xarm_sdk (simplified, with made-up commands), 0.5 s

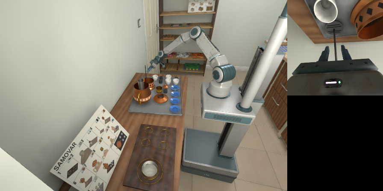R 685 -320 131, 65 5 -75, -8 100 0, 39. Camera 304 965 827, 27 -75 -61, -96 -28 -8
arm.set_servo_cartesian([684.9, -319.8, 130.7, 179.8, 41.0, -175.8])
arm.set_gripper_position(305)

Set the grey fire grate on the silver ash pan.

arm.set_servo_cartesian([719.3, -317.3, 102.5, 179.9, 41.0, -175.8])
